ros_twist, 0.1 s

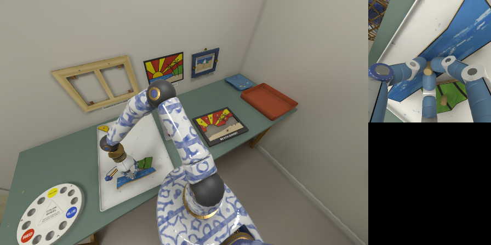R 330 250 81, -29 -3 -96, 95 8 -29, 8, tips 0 -12 146, 9 5 146, -11 6 146. Base. Head -29 51. Camera 7 114 800, 55 -31 -78, -48 -87 0

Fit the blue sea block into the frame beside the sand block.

twist: {linear: {x: 0.011, y: -0.062, z: 0.019}, angular: {x: 0.00, y: 0.00, z: 0.00}}
gripper: {position: 0.000}
thumb: {thumb_x: 0.000, thumb_y: 0.000, thumb_z: 0.000}
index: {index_x: 0.000, index_y: 0.000, index_z: 0.000}
middle: {middle_x: 0.000, middle_y: 0.000, middle_z: 0.000}
cmd_vel: {linear: {x: 0.000, y: 0.000}, angular: {z: 0.00}}
head: {pan: 0.00, tilt: 0.00}
